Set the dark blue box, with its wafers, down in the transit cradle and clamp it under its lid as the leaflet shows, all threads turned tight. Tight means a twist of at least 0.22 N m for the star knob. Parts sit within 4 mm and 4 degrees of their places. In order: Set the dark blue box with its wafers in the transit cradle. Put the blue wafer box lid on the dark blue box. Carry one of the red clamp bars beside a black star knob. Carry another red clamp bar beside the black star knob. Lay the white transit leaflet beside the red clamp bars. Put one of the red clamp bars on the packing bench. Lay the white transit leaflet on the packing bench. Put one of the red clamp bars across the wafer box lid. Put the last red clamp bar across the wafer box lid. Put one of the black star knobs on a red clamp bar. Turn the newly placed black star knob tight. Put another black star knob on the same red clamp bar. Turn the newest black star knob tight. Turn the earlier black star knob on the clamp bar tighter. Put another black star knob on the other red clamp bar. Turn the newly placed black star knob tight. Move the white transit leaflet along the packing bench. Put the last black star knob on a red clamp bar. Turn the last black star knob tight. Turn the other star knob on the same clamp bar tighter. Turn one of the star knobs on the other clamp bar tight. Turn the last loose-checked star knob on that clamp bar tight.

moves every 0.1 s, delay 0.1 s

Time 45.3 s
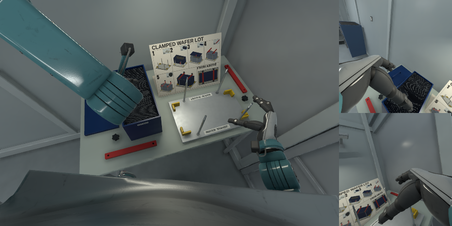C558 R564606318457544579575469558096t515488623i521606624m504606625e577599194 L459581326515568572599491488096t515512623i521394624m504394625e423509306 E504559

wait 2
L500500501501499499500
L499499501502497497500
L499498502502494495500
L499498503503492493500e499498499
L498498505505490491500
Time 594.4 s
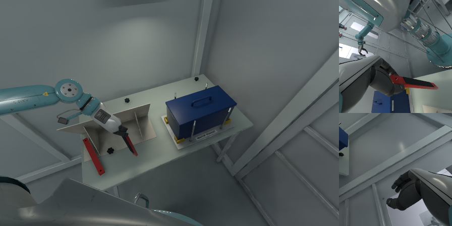C550 R636601293543584532527454584030t515524624i521569625m504569625e607588186 L455620327520595525419502558013t516473625i516436625m507455562e379554284 E518550

L519517519495508505500
L521519522494509505500
L522519524494509505500
L520517521495508505500
L517515516496507504500
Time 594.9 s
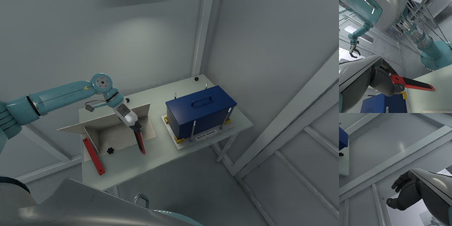C550 R636601293543584532528454584030t515524624i521569625m504569625e607588186 L465630337515598512428502570013t516473625i516436625m507455562e398569299 E518550

L511515510497505503500
L506515505
L501513502
L498511499
L495506496
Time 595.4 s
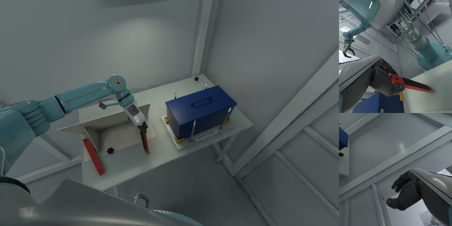C550 R636601293543584532527454584030t515524624i521569625m504569625e607588186 L468637340513599509432503573013t516473624i516436625m507455562e406573303 E518550

L492503493
L488504489
L485505486
L482507483
L480510481
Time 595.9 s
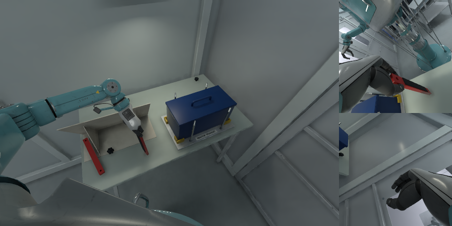C550 R636601293543584532527454584030t515524624i521569625m504569625e607588187 L462638335514599509431503573012t515473624i516436625m507455562e399572298 E518550

L477514479
L476516478
L476518478
L476519478
L477521479
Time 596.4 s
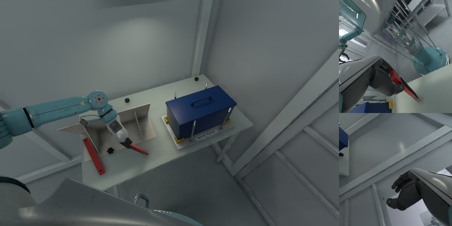C550 R636601293543584532527454584030t515524624i521569625m504569625e607588187 L451644325513599509431502573013t516473624i516436625m507455562e391570292 E518550

L479522480
L480522480
L481523481
L483526484
L486528487
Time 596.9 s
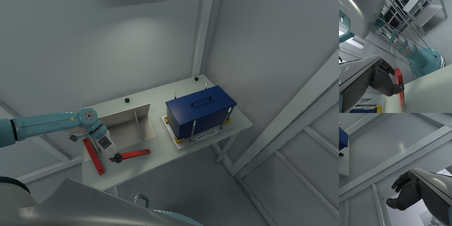C550 R636601293543584532527454584030t515524624i521569625m504569625e607588186 L441656314513599509432503573013t516473624i516436625m507455562e385569285 E518550

L489531490
L492532492
L495533495
L497534497
L499533499
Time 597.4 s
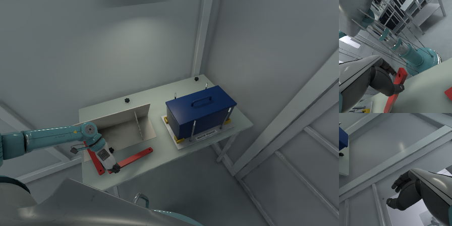C550 R636601293543584532527454584030t515524624i521569625m504569625e607588186 L436675310514599509432503573013t515473624i516436625m507455562e390579282 E518550

L501531500
L502527501
L502524502
L501519502
L501516502
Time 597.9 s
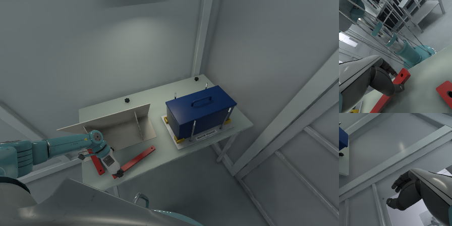C550 R636601293543584532527454584030t515524624i521569625m504569625e607588186 L437689310514599509432503573013t515473624i516436625m507455562e400588283 E518550

L501512501
L501508501
L501504501
hold
hold
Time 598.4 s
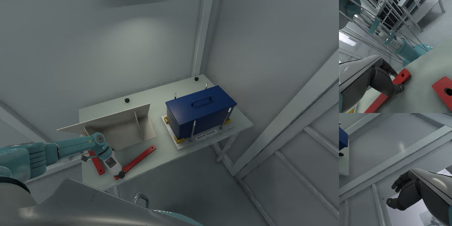C550 R636601293543584532527454584030t515524624i521569625m504569625e607588186 L437692310513599509432503573013t515473624i516435625m507455562e404591284 E518550

L500500500t501487497i501512497
Lt500495499i500504499
Lt500501500i500499500
Lt500501500
Lt500502500i500499500
Lt500502500i500498500
Lt500506500i500494500m500501502
Lt500507500i500492500m500501506
Lm500500507
Lt500503500m500499507
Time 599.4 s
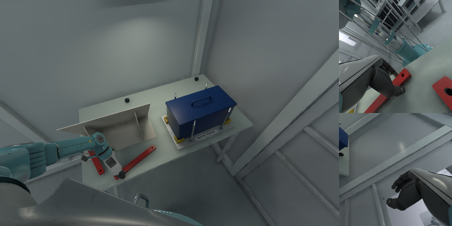C550 R636601293543584532527454584030t515524624i521569625m504569625e607588186 L437692310513599509432503573024t515480625i516427625m507456566e404591284 E518550

Lm500500506
Lm500501505
L500499500
L500492499
L500484499
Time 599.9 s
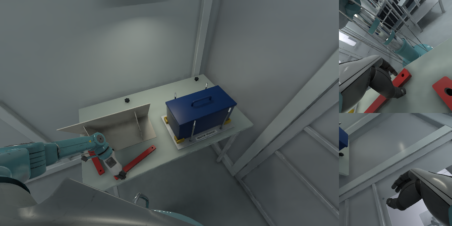C550 R636601293543584532527454584030t515524624i521569625m504569625e607588186 L437692310513599509432503573027t515482625i515425625m507457574e404591284 E518550

L501476499
L502472498
L501473498t500499500
L501477498
L501487499
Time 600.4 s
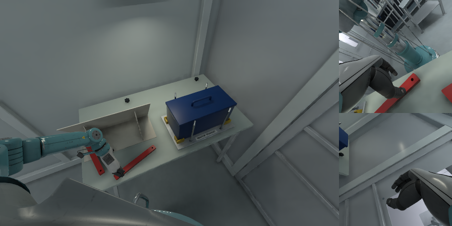C550 R636601293543584532527454584030t515524624i521569625m504569625e607588186 L438680310513599509432502573027t515482625i515425625m507457574e394583283 E518550

hold
L500500500
hold
hold
hold
L500500501
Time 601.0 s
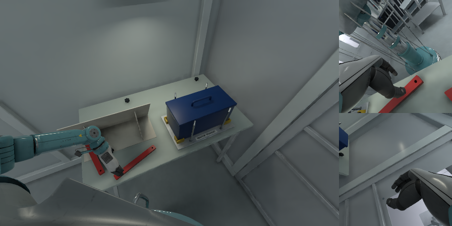C550 R636601293543584532527454584030t515524624i521569625m504569625e607588186 L438677309513599509432503573026t515482625i515425625m507457574e392580283 E518550

hold
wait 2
Lt500501500i500498500m499500501
Lt500507501i501491502m499499512
Lt500518501i503482501m498489532
Lt500525500i503475499m498460547
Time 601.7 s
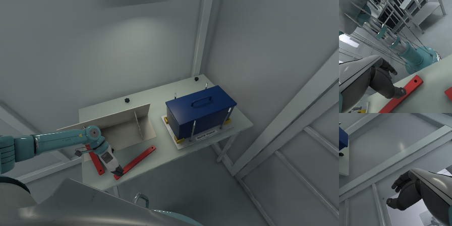C550 R636601293543584532527454584030t515524624i521569625m504569625e607588186 L438677310513599509432503573032t515485625i516419627m506457581e392580283 E518550

Lt500524497i505479497m498441537
Lt500515497m500448518
Lm500476502
Lm500490500
Li500496499m500496500
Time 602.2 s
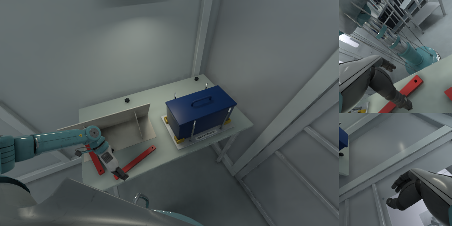C550 R636601293543584532527454584030t515524624i521569625m504569625e607588186 L438677310513599509432503573096t515512623i521398625m504398625e392580283 E518550

hold
hold
hold
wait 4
L497500501500497500500t500491501i500507501m500504500
L494499501500492500500t500486501i500512501m500509500
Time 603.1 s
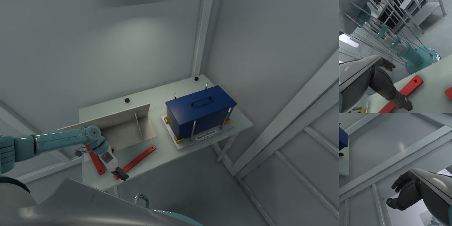C550 R636601293543584532527454584030t515524624i521569625m504569625e607588186 L438677310513599509431503573096t515512623i521394624m504394625e392580282 E518550

L492498501501489500500t500484501i500515501m500512500
L491498501501488500500t500486500i500512500m500512500
L490498501500485501500t500486500i500512500m500512500
L488498501500483501500t500486500i500511500m500512500
L488498501501482500500t500493500i500512500m500512500
